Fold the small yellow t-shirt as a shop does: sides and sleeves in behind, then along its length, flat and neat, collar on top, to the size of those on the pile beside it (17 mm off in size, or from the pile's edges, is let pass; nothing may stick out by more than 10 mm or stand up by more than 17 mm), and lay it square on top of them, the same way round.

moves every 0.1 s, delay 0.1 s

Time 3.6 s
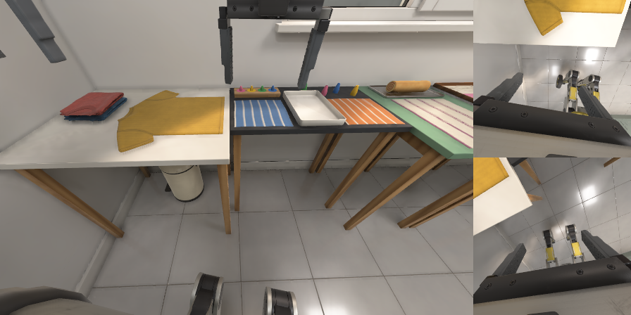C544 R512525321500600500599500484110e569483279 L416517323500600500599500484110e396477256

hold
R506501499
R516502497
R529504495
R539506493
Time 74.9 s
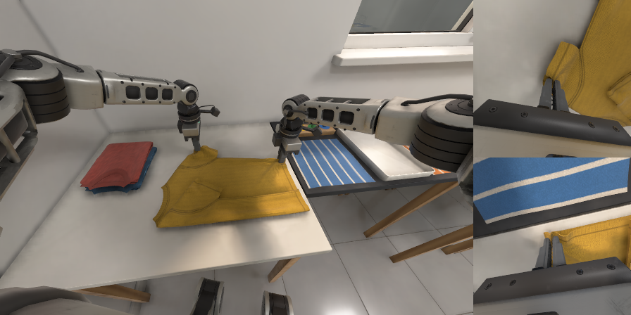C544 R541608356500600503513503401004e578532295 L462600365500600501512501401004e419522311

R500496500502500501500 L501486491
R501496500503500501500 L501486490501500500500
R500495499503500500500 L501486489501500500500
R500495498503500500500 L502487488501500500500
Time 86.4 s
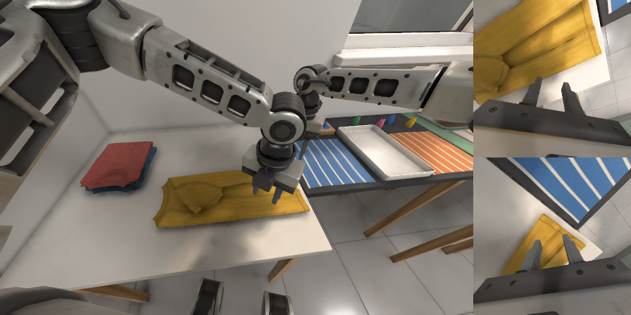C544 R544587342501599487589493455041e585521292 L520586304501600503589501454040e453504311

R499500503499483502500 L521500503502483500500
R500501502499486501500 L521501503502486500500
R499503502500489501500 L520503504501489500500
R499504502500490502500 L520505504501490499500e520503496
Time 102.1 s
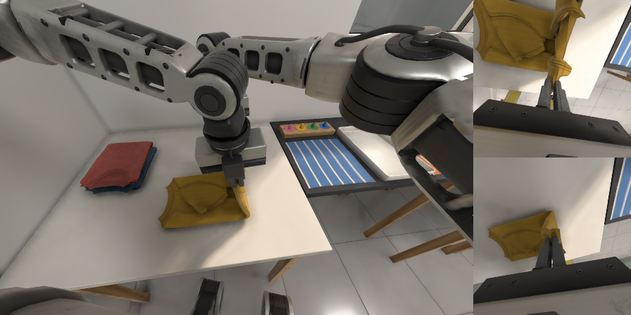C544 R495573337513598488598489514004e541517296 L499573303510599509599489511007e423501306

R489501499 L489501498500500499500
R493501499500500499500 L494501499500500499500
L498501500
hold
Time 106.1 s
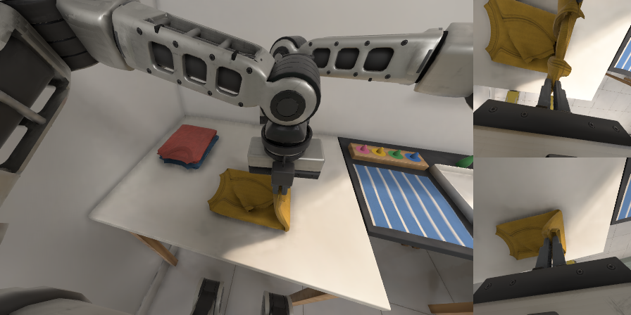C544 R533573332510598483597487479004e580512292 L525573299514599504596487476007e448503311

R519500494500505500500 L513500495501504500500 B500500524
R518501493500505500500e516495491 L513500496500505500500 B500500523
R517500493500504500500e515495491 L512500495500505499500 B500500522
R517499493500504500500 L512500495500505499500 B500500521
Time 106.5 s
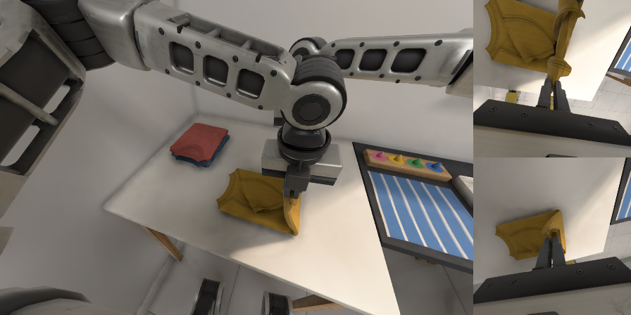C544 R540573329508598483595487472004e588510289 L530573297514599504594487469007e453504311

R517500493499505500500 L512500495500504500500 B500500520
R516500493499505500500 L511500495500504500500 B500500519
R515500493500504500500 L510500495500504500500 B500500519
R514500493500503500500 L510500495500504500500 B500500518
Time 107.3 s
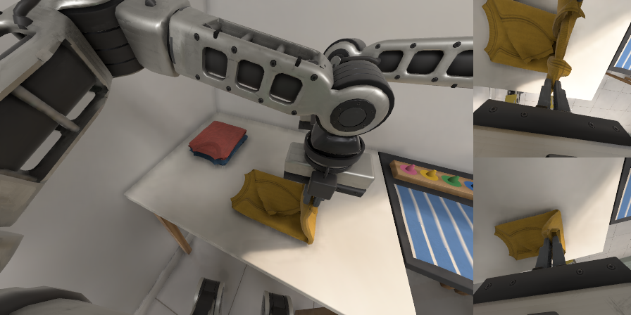C544 R553573324506598482591487461004e599511281 L539573292515599502590487458007e463505310

R510500495500503500500 L507500496500503500500 B500500512
R509500495500503500500 L506500496500502500500 B500500510
R508500495500502500500 L506500496500502500500 B500500508
R508500495500502500500 L505500497500502500500 B500500507
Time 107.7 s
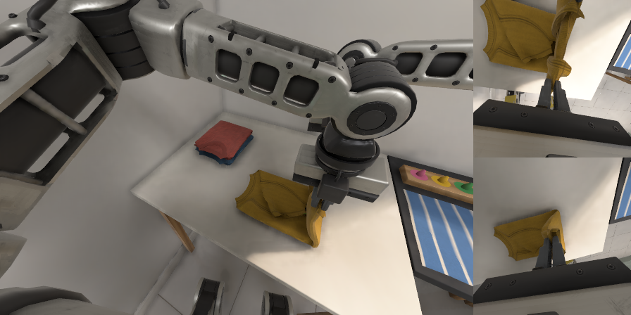C544 R558573321505598482589487457004e603511278 L542573290515599502588487455007e466506309

R506500496500502500500 L504500498500502500500 B500500506
R505500497 L503500498 B500500505
R504500498500501500500 L503500498500501500500 B500500503
R504500498 L502500498500501500500
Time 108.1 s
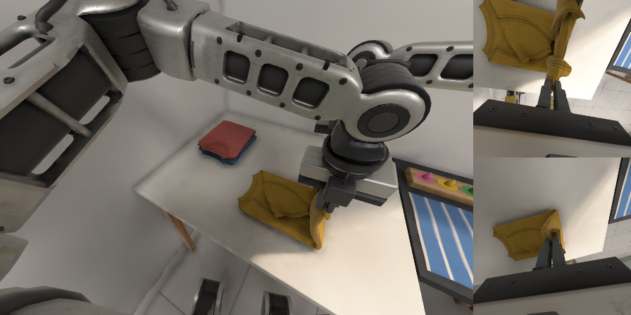C544 R560573320505598482588487455004e605511276 L544573289515599501587487453007e468506309

R503500498500501500500 L502500498
R502500498 L502500499500501500500
hold
R501500500
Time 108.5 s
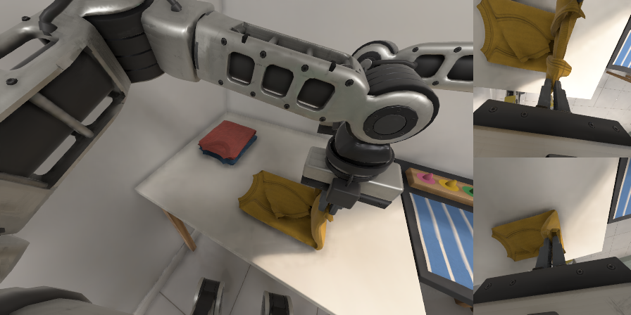C544 R561573319504598482588488454004e606511275 L545573289515599501586487451007e468506309

hold
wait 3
R496501502 L497501502
R493501503499500499500 L493501504499500499500
R490502505499500498500 L490502505499500498500
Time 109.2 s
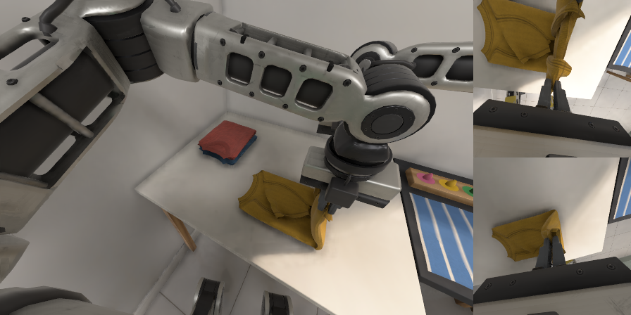C544 R560573320505598481588487454004e605511276 L543573290515599501586487451007e467507310

R489503505499500498500 L489503505499500498500
R489504506499499498500 L489504505499499498500
R488504506 L489504506499499498500
R487504507499499498500 L487505507499500498500
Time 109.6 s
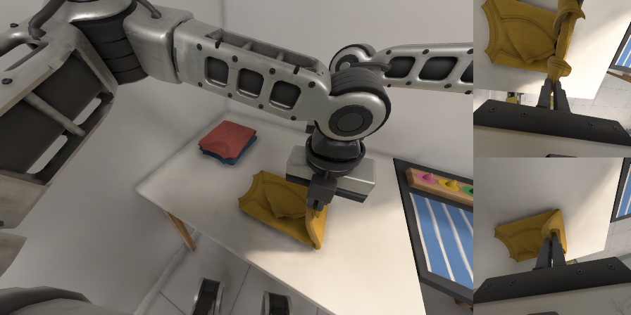C544 R555575322508598480588484455004e600512281 L539575292519598499586483452007e460508312

R487505507499500498500 L487505507498500498500
R486506507499500497500 L487506508498500498500
R486507507499499497500 L487507507499500498500
R486508507499499497500 L486508507499500498500
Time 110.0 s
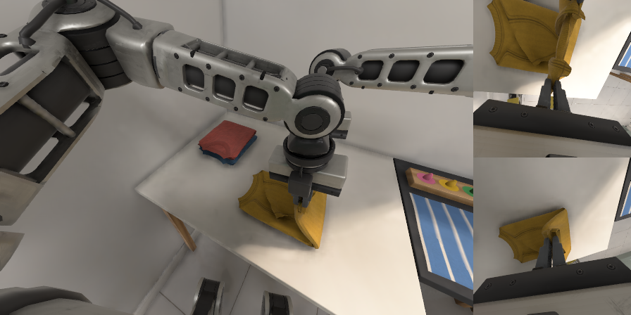C544 R549577325512597478588480456004e593513286 L533577295522598497586480453007e452511314

R486509507499500498500 L486509507499500498500
R486510508499500498500 L486510508499500498500
R487511508499499498500 L486511507498500497500
R487513507499499497500 L487512507e482506501
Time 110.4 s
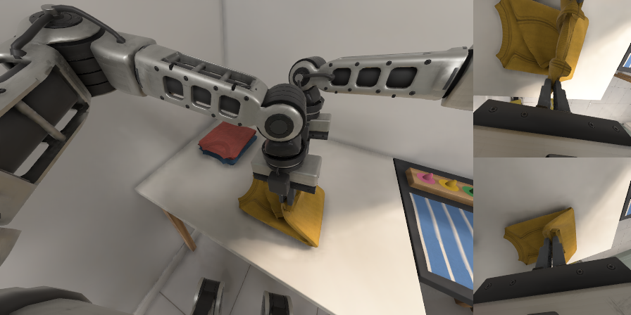C544 R543582328515596477587476457004e585515291 L527582298525597495585475453007e444515315

R487513507499500497500 L488513507499500498500
R488513506499500497500 L488513507499500497500
R489513506499500498500 L488513506498500497500
R489513506499499498500 L489513506499500498500
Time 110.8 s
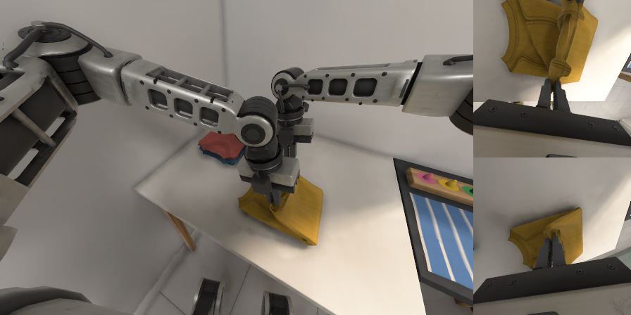C544 R538587331519595475586472458004e577519294 L522587301529595493584471453007e436519315

R490514506499499497500 L491514505499501498500
R491514505499500497500 L491514505499501497500
R492514504498500497500 L492513504498500497500
R493512504 L493512504499500498500
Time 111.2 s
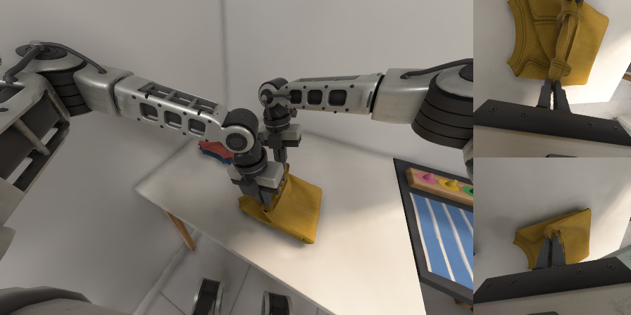C544 R534593333523594473585468459004e569524297 L518593303533594491582467453007e430523315

R493512503499499498500 L494512504499500498500
R494511503499500498500 L494512503499500498500
R495511503499500498500 L495511502499500498500
R496510503499500498500 L496509502
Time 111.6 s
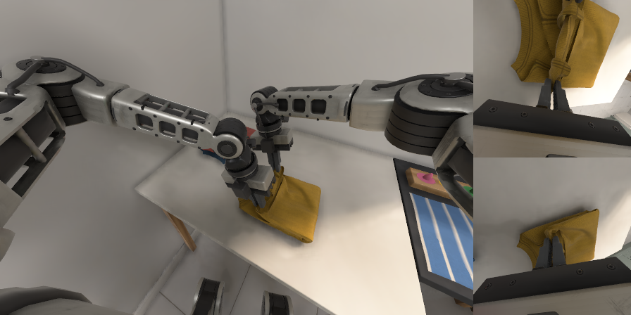C544 R531598334525592472585465460004e564528298 L515598304535593490581464454007e427527314

R497509502 L497508502499500499500
L498505501
hold
R500500500
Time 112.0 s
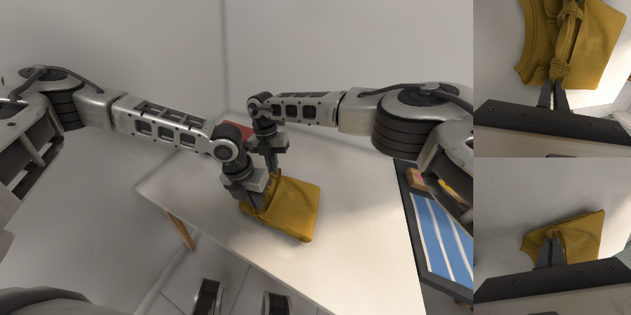C544 R530600335526592471584464461004e561529298 L515600305536593489581463454007e425529314

L500500500
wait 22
Le502493500
Re498497499 Le507480501
Le512468500
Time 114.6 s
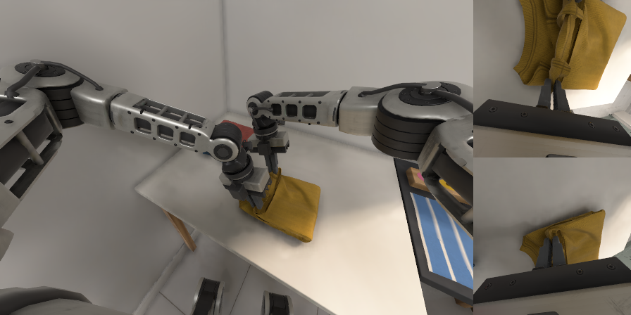C544 R530600335526592471584464461004e561529298 L515600305536593489581463454007e427525314

Le515465499
Le517466497
Le519465495
Le520468494
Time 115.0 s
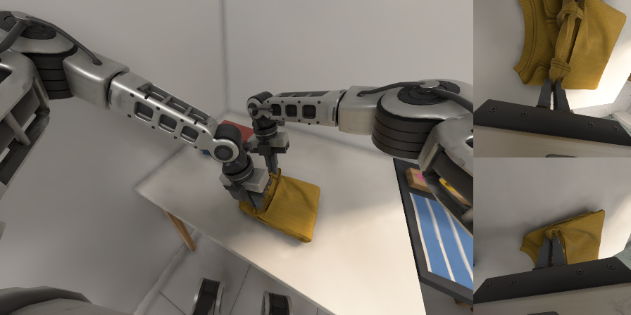C544 R530600335526592471584464461004e561529298 L515600305536593489581463454007e434510313

Le521471493
Le517479494
hold
hold
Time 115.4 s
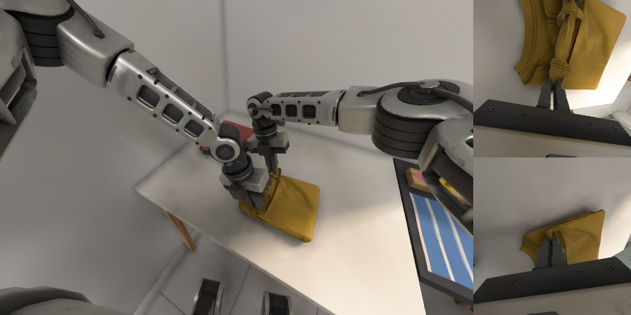C544 R530601335526592471584464461004e561529298 L514600305536593489581463454007e440502310

hold
R500500500501500502540 L500500500502500503540
R500500500503501506540 L500500500503500506540e513492497
R500499501505501509540 L499500500505499508532e515493497
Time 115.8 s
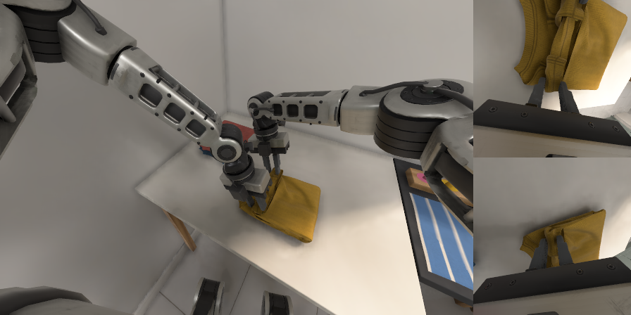C544 R530600335522594473586468459044e564528298 L514600305532594491582468453047e443500310

R499499501505501510500 L499500501506499510500e515496498
R498499501506502510500 L499499501506499511500e516496498
R499500500506502510500 L499499501505499510500
R499500500505501509500 L499499501505499509500
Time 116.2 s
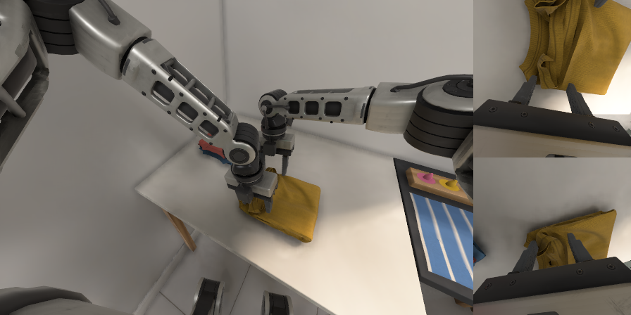C544 R530600335508598481588484455059e574526296 L514600305518598499587484453060e450498309

R499500501503501507500 L499500500504499507500
R500500501502501504500 L500500500502500504500
R500500500
hold
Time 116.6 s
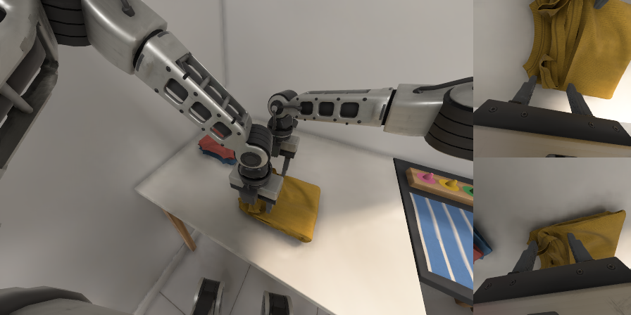C544 R530600335501599484588492454059e578526295 L514600305511599503588492453060e455496307

L500500500500500500500
L500501500
R500501500501500502500 L500502500501500502500
R499503500502501504500 L500504500502500504500
R500504499502501505500 L501504501502499505500
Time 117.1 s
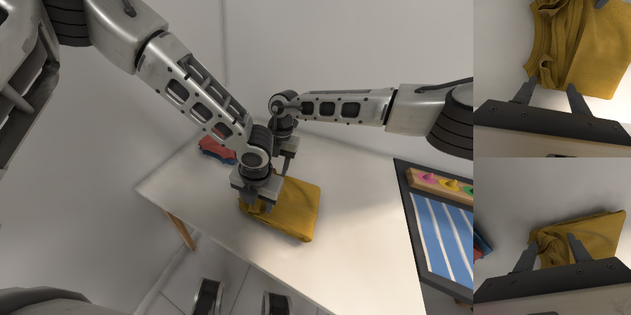C544 R530600335499599485589494454059e580527294 L514601305509600504588494453060e457496307

R500504499502501505500 L500505501502499505500
R500504500503501505500 L500505500502500505500
R499504499503501505500 L500505501503500506500
R500503499503500506500 L501505501503499506500
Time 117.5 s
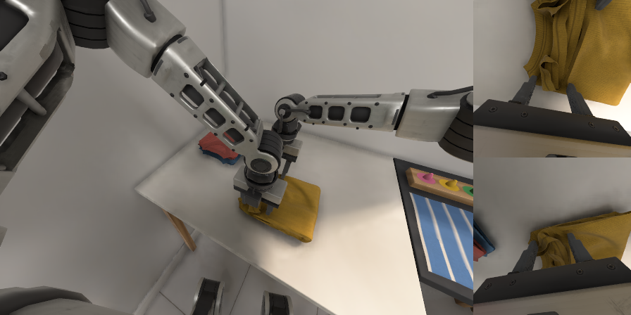C544 R530602335491599489588502452059e585528293 L514603306501600507588502453060e463497306

R500503500503501507500 L501505500503499507500
R500503500503501506500 L500503500502500507500
R499502500503501505500 L500502500502500506500e509504500
R498501501502500503500 L498501501
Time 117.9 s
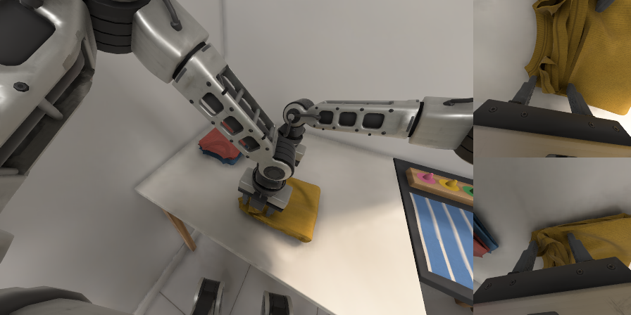C544 R529603335483598493587512452059e590530290 L514604306491599511588513454060e469498305

R496500502 L496500502e494505504
R493500503 L493500504e490503504
R491500504 L492500505e491501503
R491500505 L490500505
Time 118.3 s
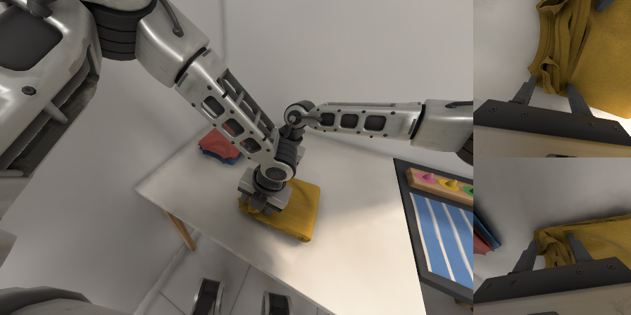C544 R527603336481598495586514452059e588530291 L512604307490599512588515454060e466499306

R490501506 L489500506
R489501506 L489500506
R489500506 L490500506e487503505
R490500505 L490500505e485505506
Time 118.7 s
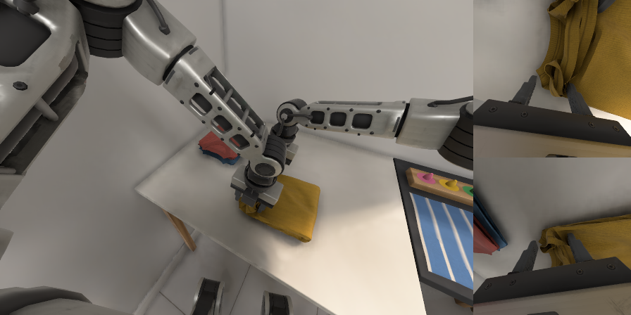C544 R523604338481598494587514452059e583531293 L507604309490599512588515454060e461499308

R490500505 L490500505e485506506
R490501506 L490500505e486505505
R489501506 L489500506e486505504
R490501506 L489500506e486505504
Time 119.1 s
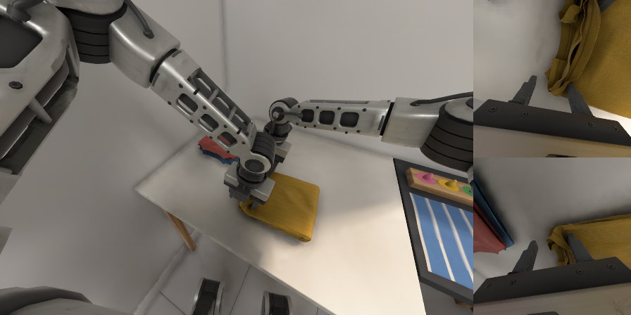C544 R518604341481598494587514452059e578532295 L503605312490599512588514454060e455502310

R490500505 L490500505e486506504
R492500504 L492500504e488505503
R494501503 L494500504e489507503
R496500503 L496499503e489507503
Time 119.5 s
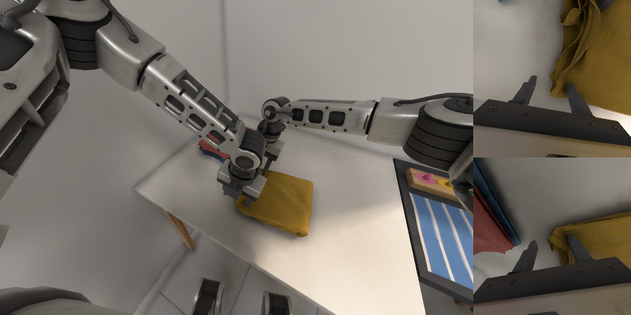C544 R515604343481598494586514452059e574533296 L499604314490599512588515454060e449504311

R497498502500500499500 L497498501500500499500e488507503
R498493501499500498500 L498494501499500498500e488501501
R498489501498500497500 L499489501498500497500
R499485501498500497500 L499485501498500497500
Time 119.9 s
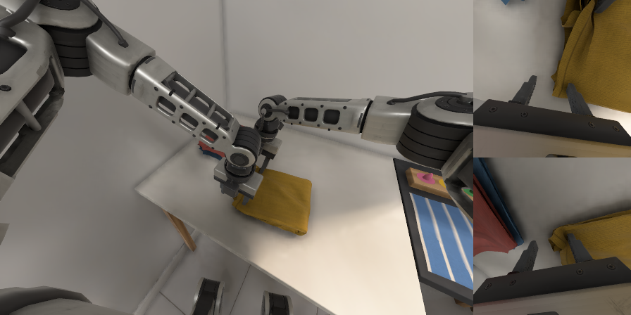C544 R514602343483598493587512452059e571531297 L498603314492599511588512454060e444505312

R499483500499499497500 L499482500499500497500
R500481500499499497500 L500481500499500497500
R499482500 L500482500499500498500
R499483501499500498500 L500483500498500498500
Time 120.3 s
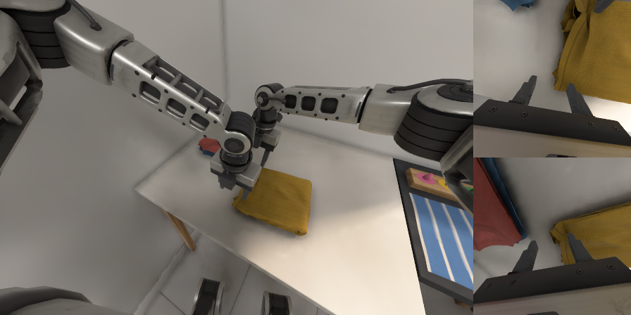C544 R513595344487599491588507452059e569527297 L498595315496600509588507454060e438502310

R500486500499500498500 L500485500
R500491500 L499491501500500499500
L500497500
hold
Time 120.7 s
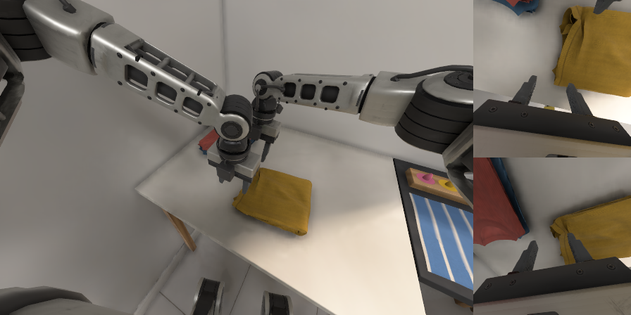C544 R513590344489599490588505452059e568525297 L498590315498600508588505454060e435500309

hold
R502501497500500500460 L500500500500500500470
R504502495500500500460 L501500499
R506503494500500500471 L501500498
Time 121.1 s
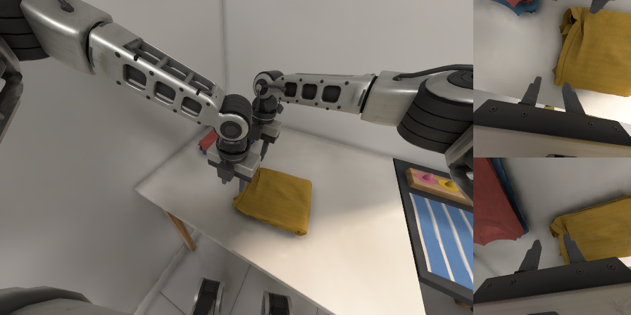C544 R514590343489599490588505452019e570525297 L498590315498600508589505454030e436500309

R506504494 L501500498
R506504493500500499500 L501500498
R506505494 L502500498
R505505495501500500500 L502500498
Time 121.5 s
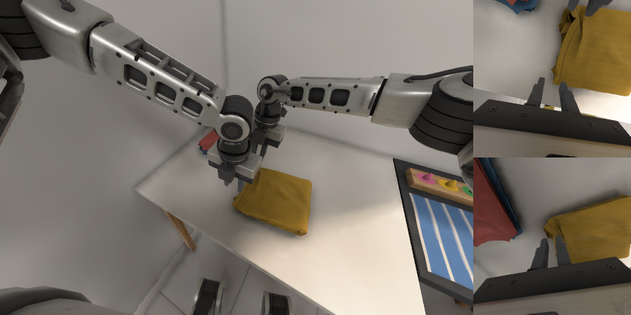C544 R516592340490599491588505452015e574525296 L498590314498600508588505454030e436500309

R504506496501500500500 L502500498
R502507497 L502500497
R501509499500500499500 L501500497
R499510501 L501499497e502496498
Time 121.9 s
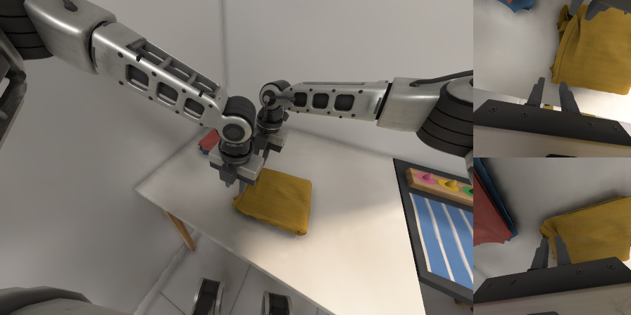C544 R518595339490599492588505452015e575526296 L499590312498600508589505454030e437500309

R498510503501500499500 L502499497
R497511503501500498500 L502500497
R497511504 L502500498501500499500
R498511503500500499500 L502500498
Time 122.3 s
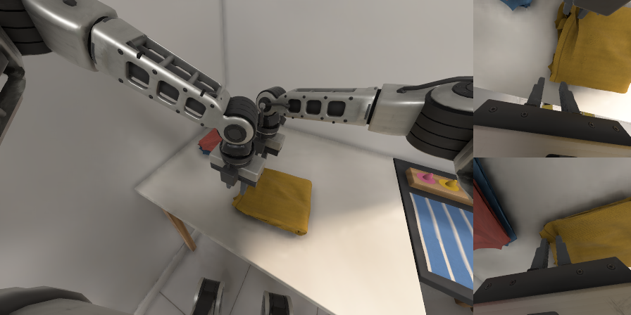C544 R516600340492599492588503452015e572528297 L500590311499600509589505454030e438499309

R499510503500500499500 L502499497
R499509502501499498500 L502500497
R499508503 L501500497
R499508502500500499500 L502500497
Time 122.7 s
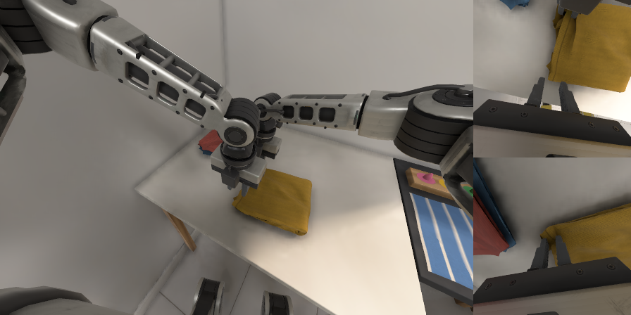C544 R516604341494600493588502453015e570530297 L501590310499600509589505454030e439498309

R499508502
R500506502500500499500 L501500498
R500505502 L501500498
R500505501500500499500 L502500498
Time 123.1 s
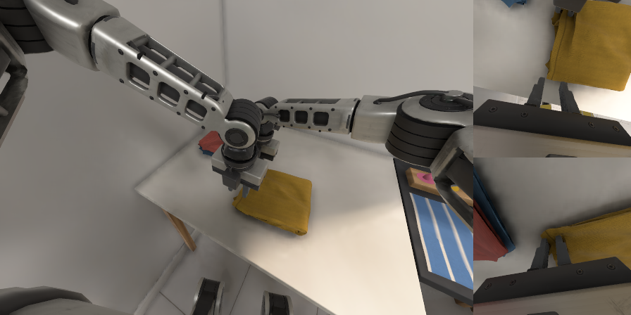C544 R516606342495600493588501453015e568532297 L501589309499600509589505454030e440498309

R500505501
hold
hold
hold
R500497500500500500514
